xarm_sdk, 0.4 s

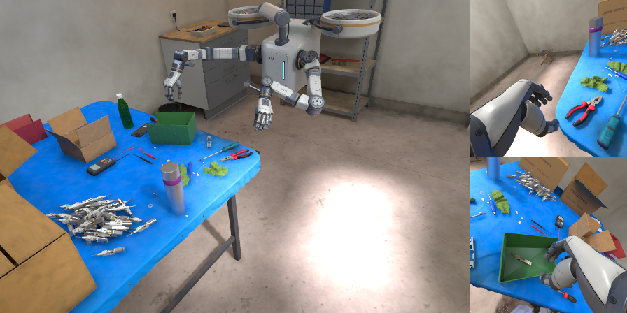R 523 -381 980, -3 5 -100, 99 -10 -3, 29, tips 15 25 125, 24 69 126, 6 69 125, -10 40 66, -22 39 59. L 466 100 905, 35 -16 -92, -70 -70 -14, 43, tips 15 -18 124, 22 -75 125, 4 -76 126, -13 -76 122, -27 -78 109. Camera 1585 867 1658, -64 -52 -56, -59 80 -8
right.set_servo_cartesian([522.8, -380.8, 980.2, -178.2, -2.5, 84.2])
right.set_gripper_position(257)
right.move_thumb(14.9, 25.0, 124.7)
right.move_index(24.1, 69.4, 125.8)
right.move_middle(6.0, 68.7, 125.2)
right.move_ring(-10.0, 40.0, 65.8)
right.move_little(-21.6, 38.7, 59.3)
left.set_servo_cartesian([465.5, 99.8, 904.9, -171.2, -21.0, -48.3])
left.set_gripper_position(379)
left.move_thumb(14.6, -17.9, 124.3)
left.move_index(21.5, -75.5, 125.2)
left.move_middle(4.2, -75.9, 125.6)
left.move_ring(-12.7, -76.4, 121.8)
left.move_little(-27.3, -78.4, 109.4)

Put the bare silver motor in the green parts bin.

finish()
